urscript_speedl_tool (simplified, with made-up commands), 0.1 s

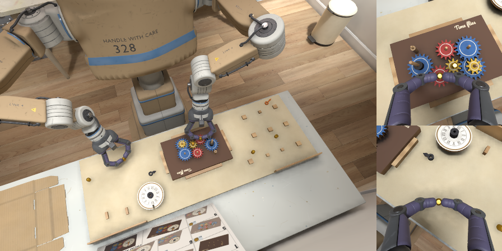R -260 791 248, 39 87 -31, -63 0 -78, 8, tips 0 -13 130, 0 11 131. L 36 787 330, 2 87 -50, -100 0 -5, 8, tips 0 13 130, 0 -11 131. Base. Camera 1651, -2 90 44, 100 2 0

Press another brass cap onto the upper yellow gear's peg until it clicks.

right: speedl(in_tool([0.132, -0.144, -0.013, 0.00, 0.00, 0.00]), a=5)
right: rq_move(255)
right: set_thumb([0.000, 0.000, 0.000])
right: set_index([0.000, 0.000, 0.000])
left: speedl(in_tool([0.003, -0.002, -0.016, 0.00, 0.00, 0.00]), a=5)
left: rq_move(219)
left: set_thumb([0.000, 0.022, 0.001])
left: set_index([0.000, -0.030, 0.000])
set_base([0.000, 0.000, 0.00])
